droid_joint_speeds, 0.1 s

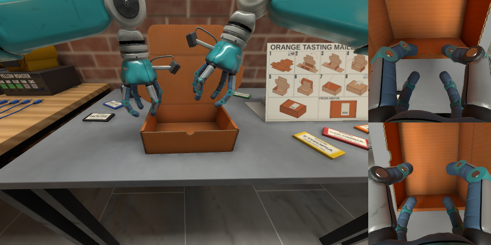R joints 64 30 -47 88 77 -89 106, 493 -62 923, 0 34 -94, 71 -66 -24, 64, tips 0 -39 123, 38 0 123, 0 39 123, -39 0 123. L joints 64 29 -52 89 68 -101 110, 481 108 889, 0 -2 -100, -69 -72 1, 49, tips 0 31 123, 31 0 124, 0 -32 123, -31 0 123. Torso joints 432. Base. Head 0 33. Camera 166 0 1045, 84 0 -54, 0 -100 0

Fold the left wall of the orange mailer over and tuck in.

[0.00, 0.00, 0.00, 0.00, 0.00, 0.00, 0.00, 0.49, 0.000, 0.000, 0.000, 0.000, 0.000, 0.000, 0.000, 0.000, 0.000, 0.000, 0.000, 0.000, 0.04, -0.08, 0.04, -0.17, 0.00, 0.06, 0.00, 0.67, 0.000, -0.058, 0.000, -0.059, 0.000, -0.001, 0.000, 0.048, 0.000, 0.064, 0.000, -0.002, 0.000, 0.000, 0.000, 0.00, 0.00, 0.00]
